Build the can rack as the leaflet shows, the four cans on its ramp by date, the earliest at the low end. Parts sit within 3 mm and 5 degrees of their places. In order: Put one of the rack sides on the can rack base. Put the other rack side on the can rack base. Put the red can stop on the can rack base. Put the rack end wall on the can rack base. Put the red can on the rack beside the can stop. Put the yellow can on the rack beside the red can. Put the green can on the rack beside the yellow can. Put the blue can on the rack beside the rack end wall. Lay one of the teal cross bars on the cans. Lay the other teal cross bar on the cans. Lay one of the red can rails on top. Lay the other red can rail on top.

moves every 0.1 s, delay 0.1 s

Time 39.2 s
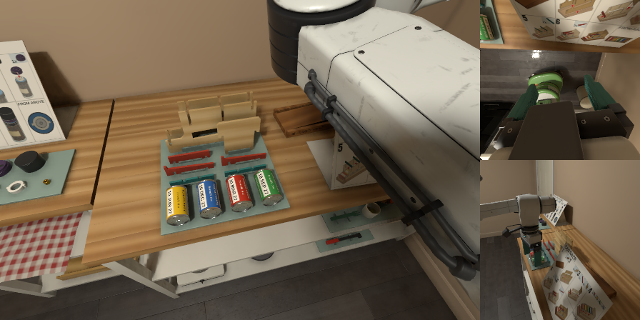C552 R598562323500600500590500543094e517521316

hold
R500497500
R500490500e500491500
R500482499e500483500
R500476499e500478500
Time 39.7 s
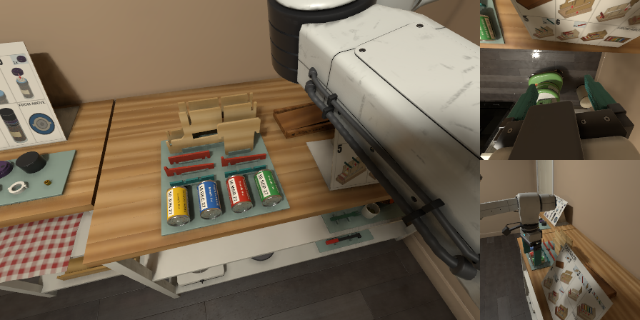C552 R597561323500600500590500543094e517521316

R500477500e500478500
R500478500e500478500
R500479500e500479500
R500484500e500482500
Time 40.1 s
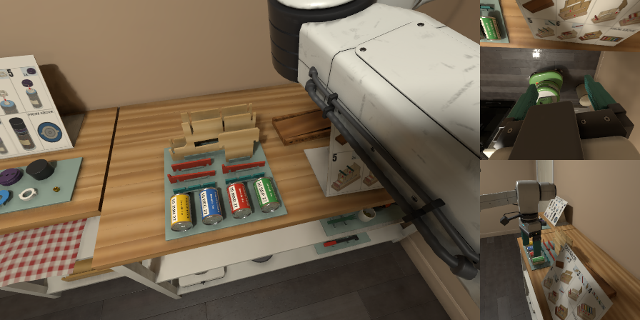C552 R597560323500600500590500543094e517521316

R500492500e500490500
hold
hold
hold
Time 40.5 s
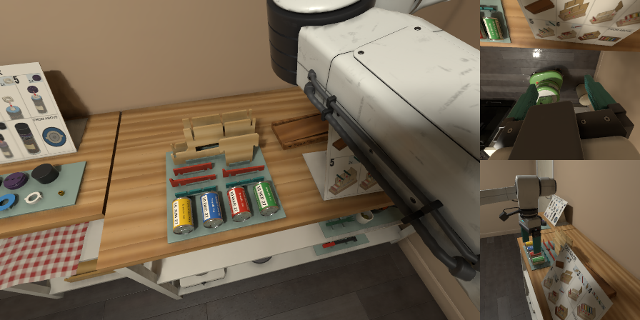C552 R597562323500600500590500543094e517521316

hold
hold
B504496498
B512489495
B520483492
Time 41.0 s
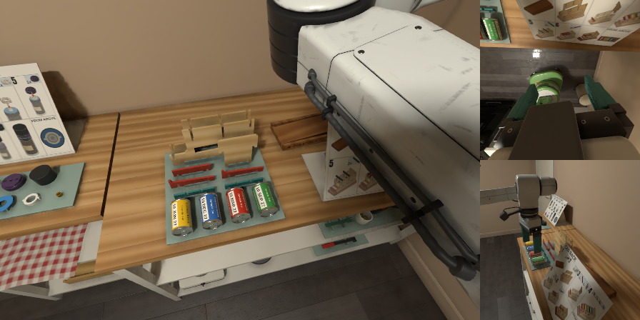C552 R597561323500600500590500543094e517521317

B525478490
B526477490
R501500500 B524479491
B520483492
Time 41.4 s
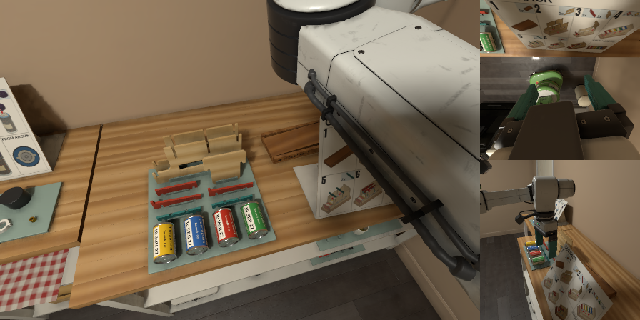C552 R597561323500600500590500543094e517521316

B512489495
hold
hold
hold
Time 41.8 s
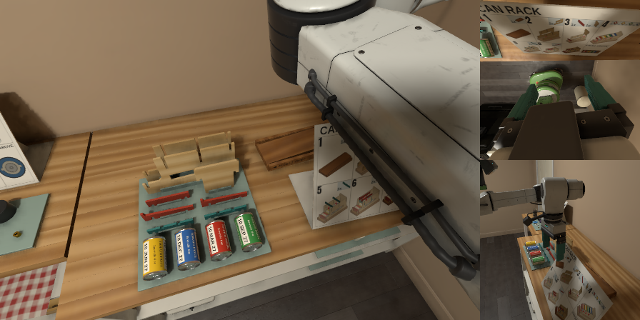C552 R597561323500600500590500543094e518521317

hold
hold
hold
hold
R500499501
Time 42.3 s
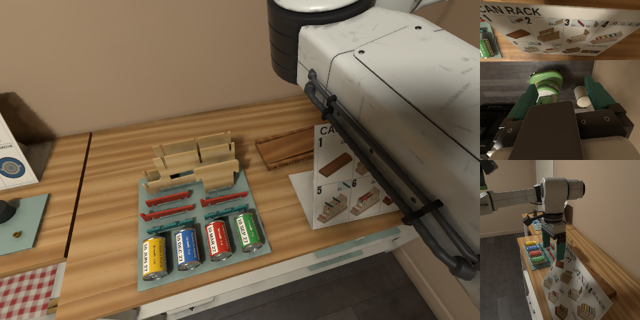C552 R597561323500600500590500543094e517521316

R501498506501500499500
R501497517503501497500e500507500
R501495531505502496500e498512500
R499493544507501495500
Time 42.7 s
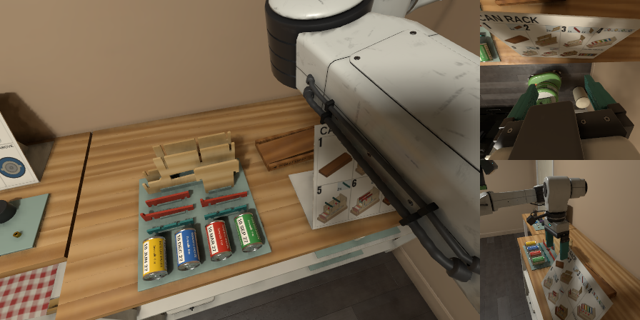C552 R598560331503600504591495542094e517524316

R494491554508501494500
R485491563509501494500
R474495570509500496500
R462500572508499498500
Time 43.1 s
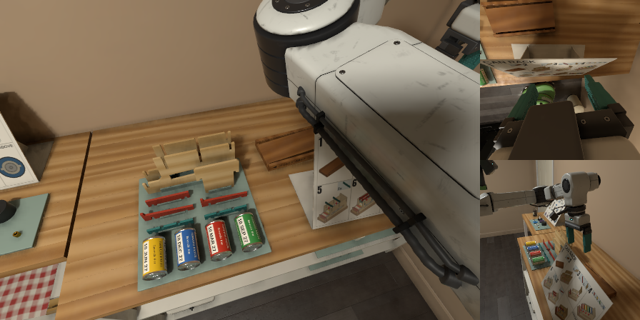C552 R592557357511598515590484540094e514525315

R450508569506498500500
R438519562503497501500
R430530552500498502500
R426540540497498504500e514573498
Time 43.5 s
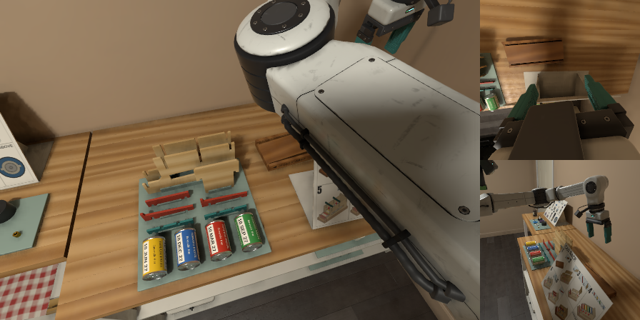C552 R566565384510598519589483542094e509530312

R428548526493499504500e524584498
R423564513488498504500e518568494
R427569500486499504500e505540491
R448554492489501503500e500523492
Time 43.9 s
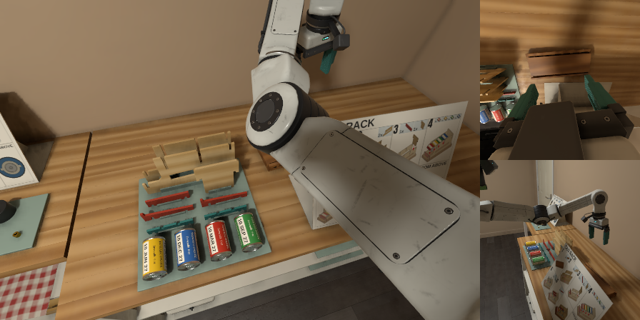C552 R538587390506600506590492544094e515554310

R463542489491502502500e500516495
R473533489492502501500e500511495
R483521492495501501500e500507497
R493509496
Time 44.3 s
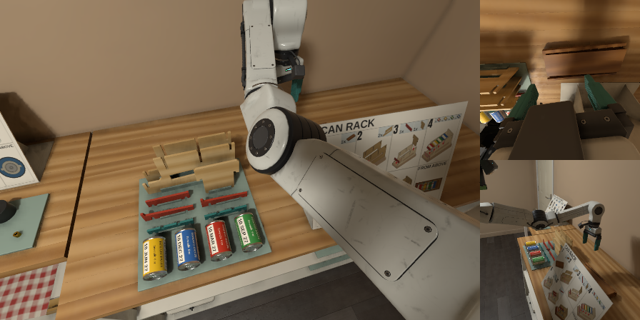C552 R525602386505600494591498542094e514560308

hold
R500500500
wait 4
R501499500
hold
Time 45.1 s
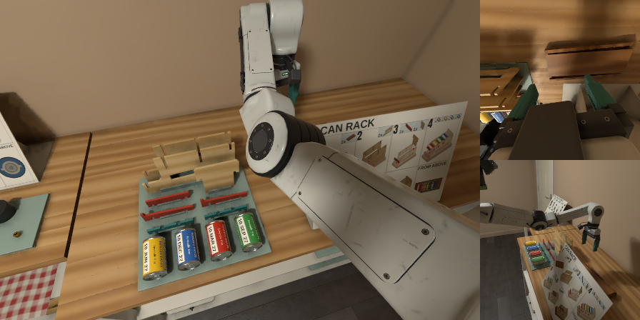C552 R525602386504600494591499542094e514560308

hold
R500499500
R499499500500501500500
R498497502500502500500
R497495504501504500500e503498502
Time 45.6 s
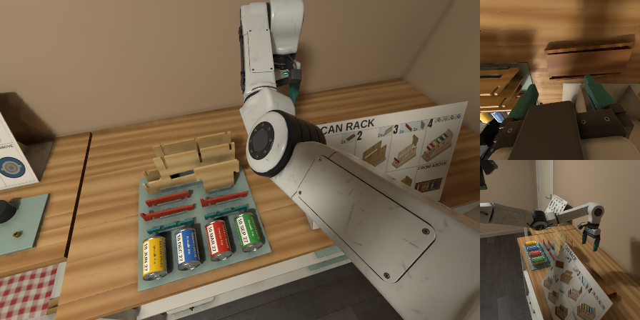C552 R525602386504600494591499541094e514559309

R495493507503506501500e504500502
R492492509503509501500e506499503
R489490510503511501500e507497504
R488489510504512501500e507498504
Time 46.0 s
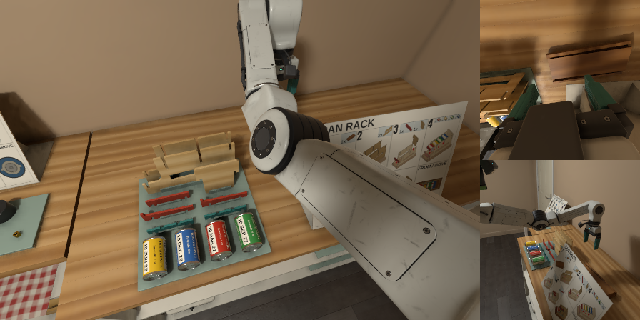C552 R522599389503600497595498531094e517558310

R487490510504514502500e508499504
R485492508502515502500e510498505
R485494506501516502500e510498505
R486497504500517501500e511498505
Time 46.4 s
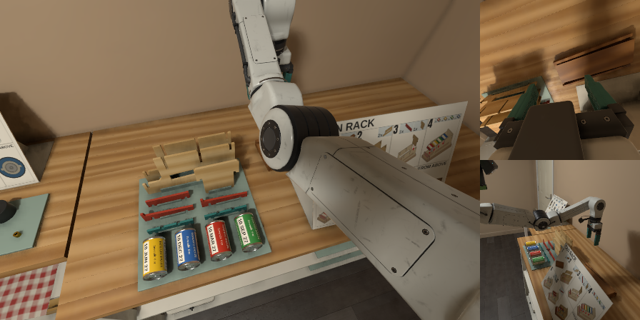C552 R516595393501600500600499510094e521558312

R487500501499517500500e510499504
R489503499498517500500e510499504
R490505497498517500500e510500504
R493507495497516499500e510501503
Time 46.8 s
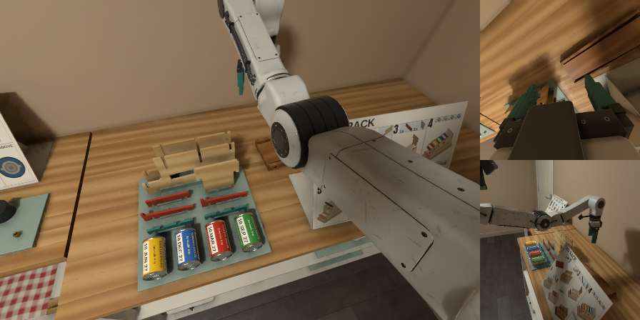C552 R510596394501600498599498484094e525557314

R496509494496515499500e510501503
R498510494496513499500e509500503
R499508494497511498500e507501502
R499507495497509498500e506500500
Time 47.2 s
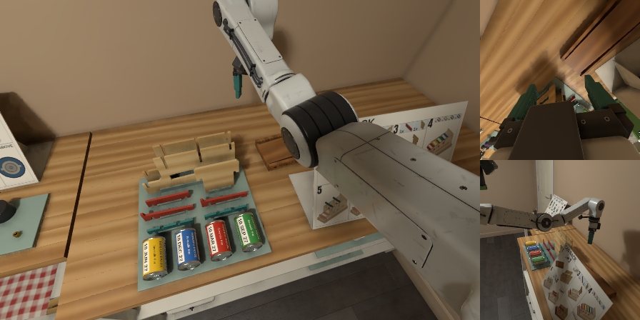C552 R508600391503600492593494464094e529557315

R500505497498506499500e504500501
R501501499499503500500
R500500499
hold
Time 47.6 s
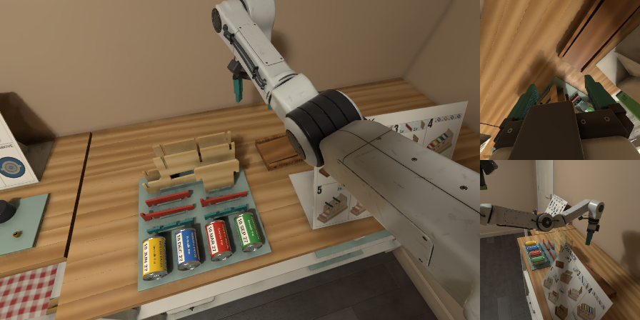C552 R508602390504599490590492456094e529557315

hold
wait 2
R499497501501501500500
R495493504503503500500
R491487507505504501500e502496502
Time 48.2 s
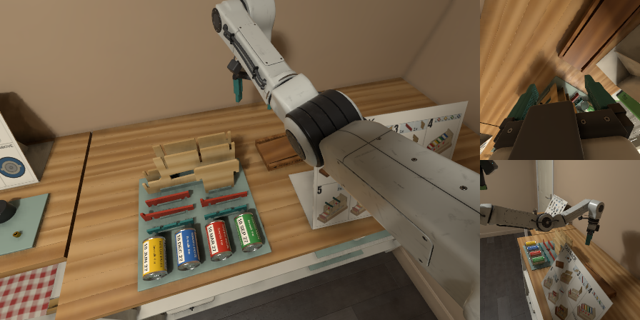C552 R508601390504599491589492455094e529557315

R486481508506506502500e505495503
R482476509508508503500e505495504
R475472509509509504500e504493503
R471468508510510505500e504491504
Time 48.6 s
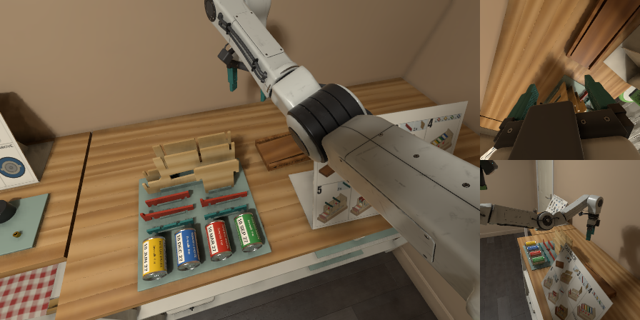C552 R501592394500600501584500446094e531554317

R467467505509511506500e505489504
R463468500508511506500e506487505
R460470494507511507500e508488505
R459474487506511507500e510488505
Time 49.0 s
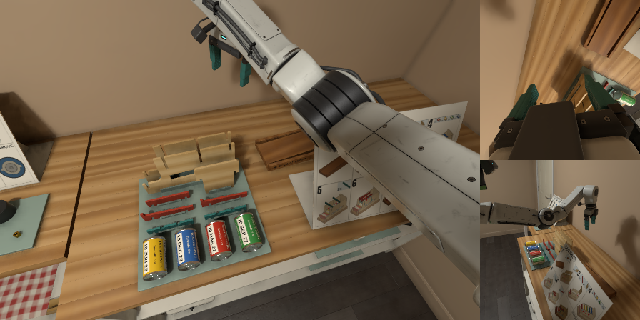C552 R486578395493599515574515434094e533549319

R459481480504510507500e509489505
R461488473501510506500e509489504
R464497467498511505500e510489503
R470505463496511504500e511488504
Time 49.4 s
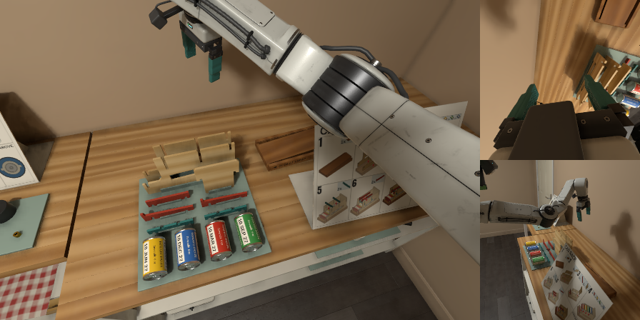C552 R468571386488597521561524424094e537544321

R477513459494511502500e511490503
R485519458492511500500e511489503
R491523458492511499500e511490503
R497525460492511498500e510490503
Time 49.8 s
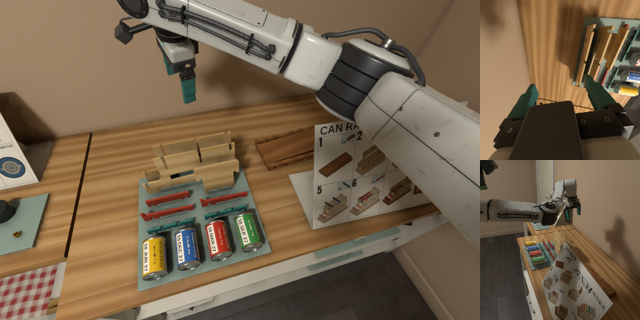C552 R459578368489598514546518413094e541539322

R502525463491510497500e509492502
R506523467492509496500e506493502
R508520472493508496500e507495501
R508516478495507496500e504496501
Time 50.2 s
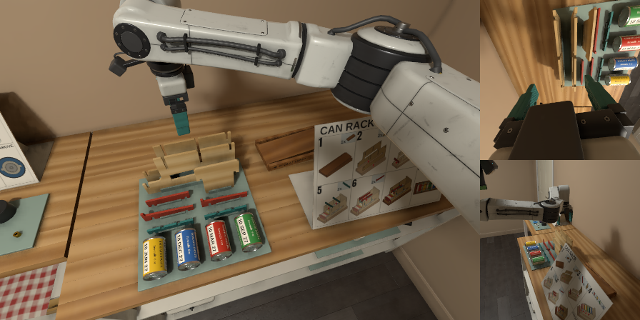C552 R461589353496600505533506406094e545537323

R506511485496505497500e502495501
R504506491498503498500
hold
hold
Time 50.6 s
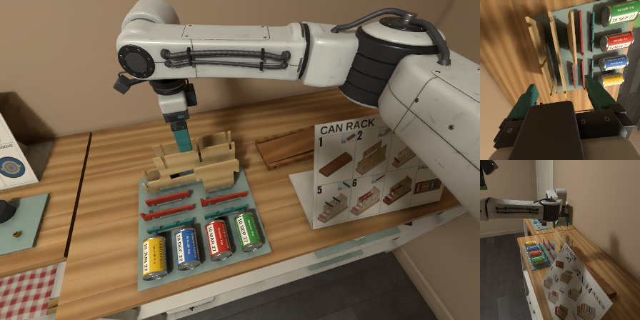C552 R463593347500600501527500404094e546535323

hold
R500502500
R500504500499500500460
R500506500500500500460
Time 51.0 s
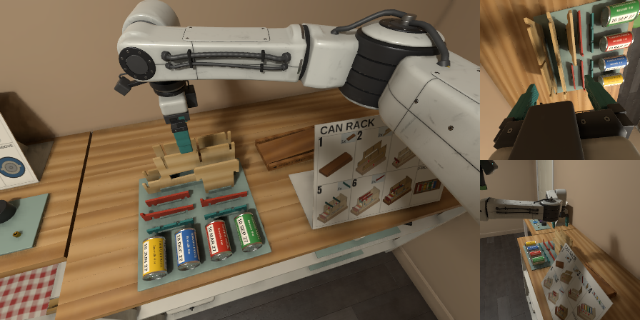C552 R463594347500600500527500404094e546536323

R500505500500500500460
R500505500
R500505500500500500460
R500505500500500500460
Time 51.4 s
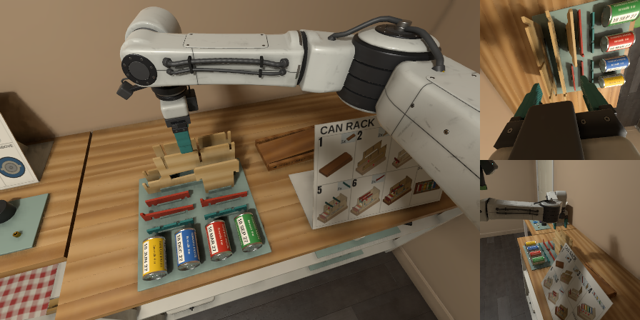C552 R463597347500600500527500404068e545537323

R501505500500500500460
R501506500500500500463
R500506500
R500505499
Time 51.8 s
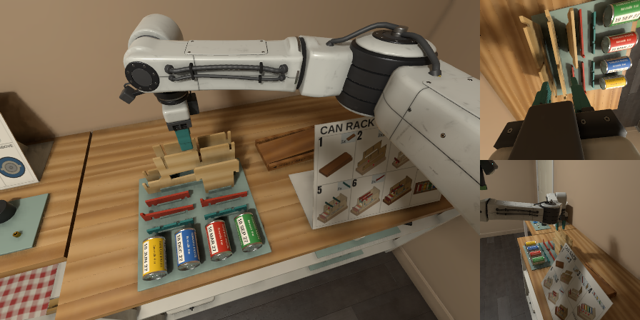C552 R463599347500600500527500404032e545539323

R500505499
R501505500
R500506500
R500505500
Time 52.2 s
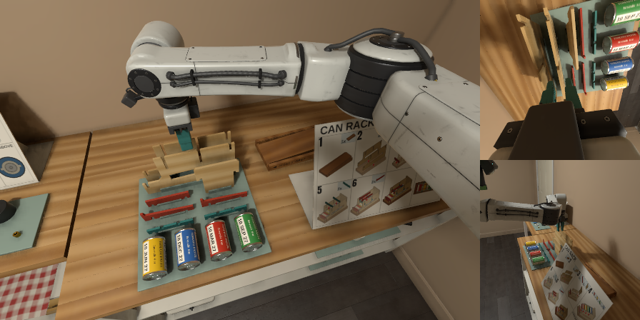C552 R463602347500600500527500404022e545540322

R500505500
R501505500
R500505500
R500503500
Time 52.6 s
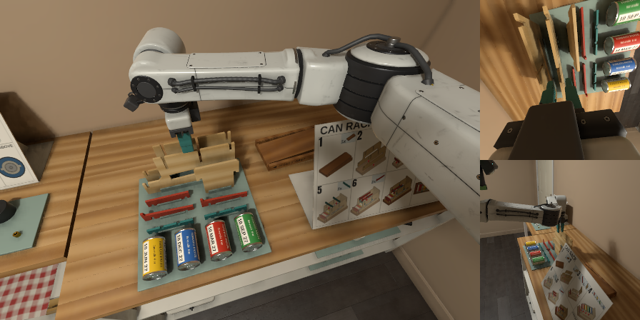C552 R463604347500600500527500404022e545542322

R500501499
hold
hold
R500506500
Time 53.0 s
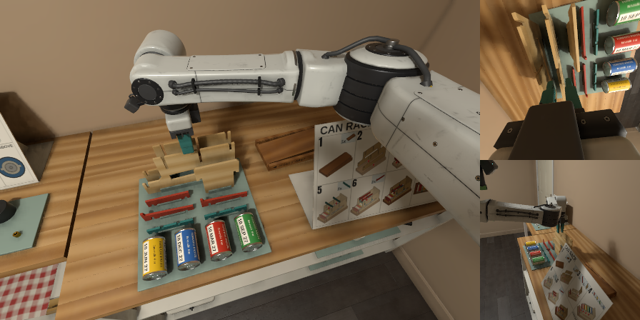C552 R463604347500600500527500404022e545542322

R500514500e500504499
R500518499
R500517500
R500514500
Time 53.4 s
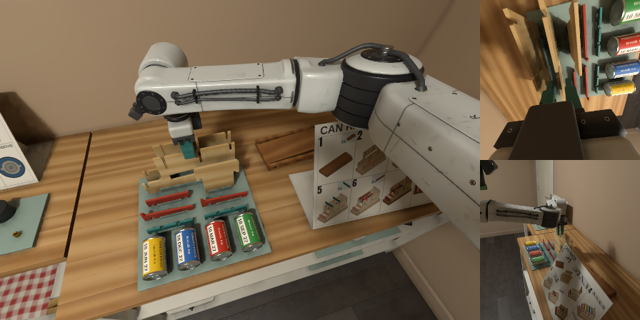C552 R463611347500600500527500404022e545545322

R500510500
hold
R500501500
R500500499501500501478
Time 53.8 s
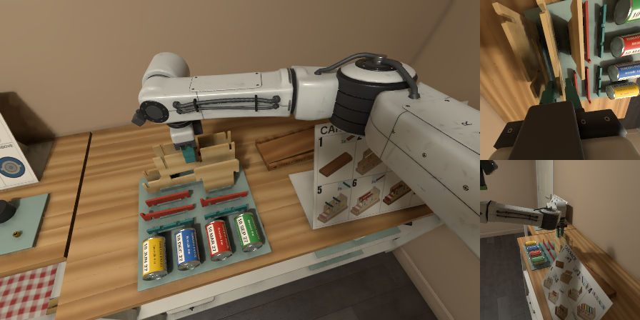C552 R463614347500600500527500404022e545547321

hold
R500499500500500500500
hold
hold
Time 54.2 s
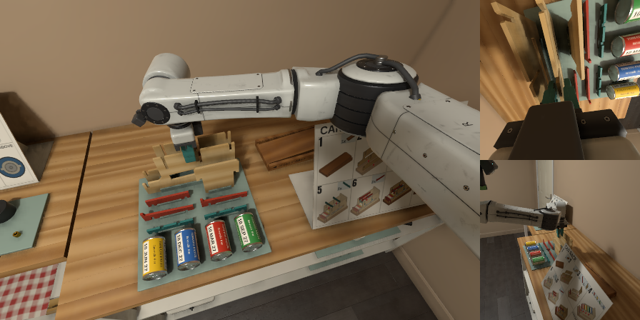C552 R463614347500600500527500404008e545547321

hold
hold
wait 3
R500489500
R502478500
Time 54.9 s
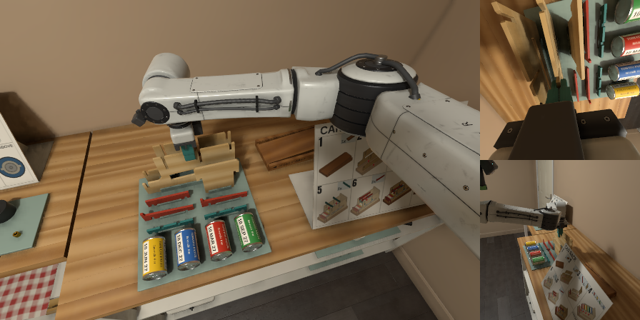C552 R463614347500600500527500404005e545546321

R512473503e512484504
R523474507e522484504
R539478512e537489502
R551484514499499501500e546493500
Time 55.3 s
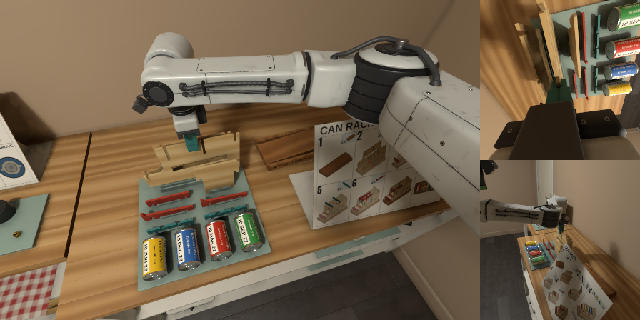C552 R470603349500600500527501404005e555541323

R557489516e550493497
R557492517500499500500e547496494
R558495517500499500500e546498491
R558497517e544497489
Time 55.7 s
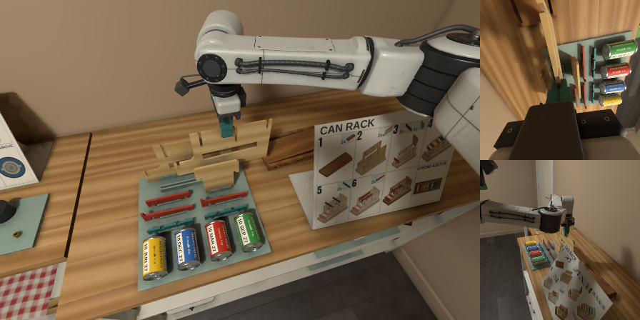C552 R494599356499600500528500404005e576539320

R558497517500499500500e543498486
R558498517500499500500e538499486
R558499517499499501500e537498484
R558500516e533499484
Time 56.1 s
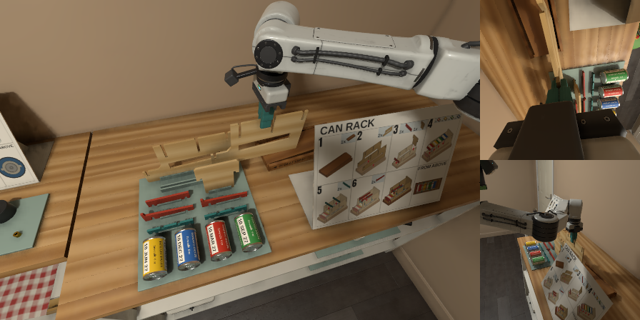C552 R520598364498600500530500405005e594538314

R558500517500499500500e530498484
R558501517e527499484
R557503516500499500500e523501485
R552505515e519502486
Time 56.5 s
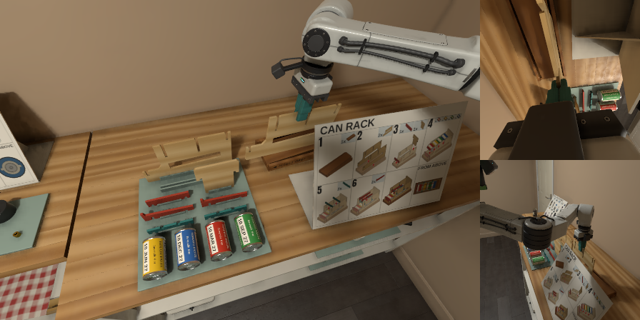C552 R545599371497600499531500405005e606538307

R539508511e513502490
R525509507500500500500e507504494
R512505503e503503497
R503501501e500501500
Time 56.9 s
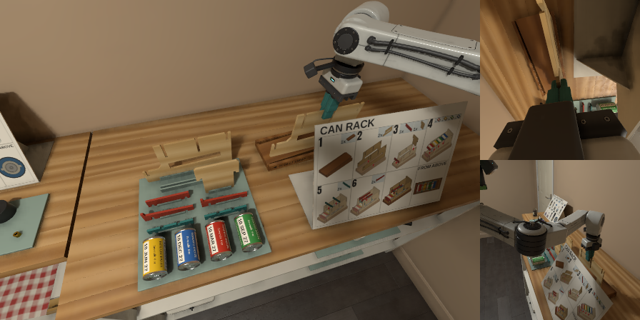C552 R560602376496600499532500405005e609540304

Re500499500
hold
R500500500
R499503501
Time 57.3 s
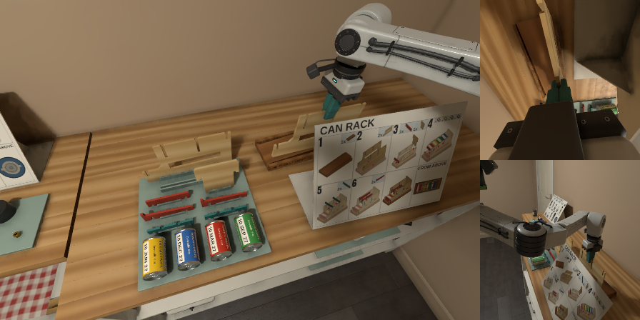C552 R560602376497600499532500405005e609540304

R498506501500499501500
R498507501
R500507501
R500505501
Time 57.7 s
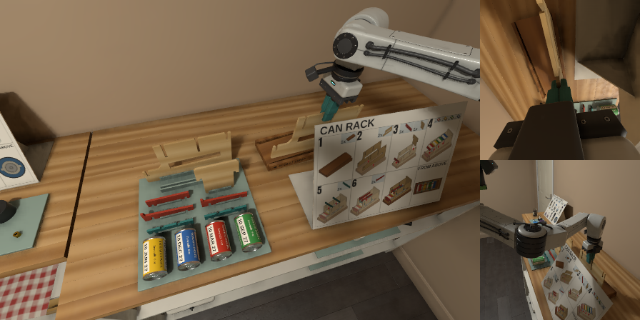C552 R560605377496600499532500405005e608542305

R500504501
R499505501
R499506500
R500506500
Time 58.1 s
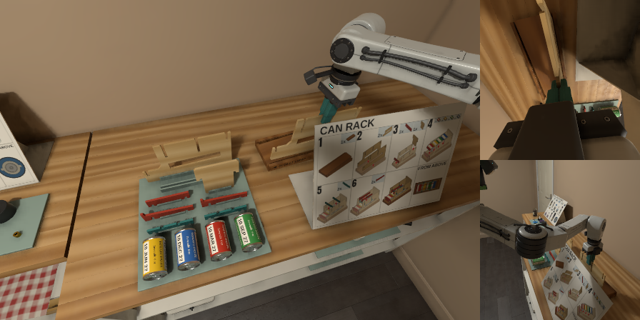C552 R560608377496600498532500405005e608543305

R501507500
R501508500
R501507500
R501505501
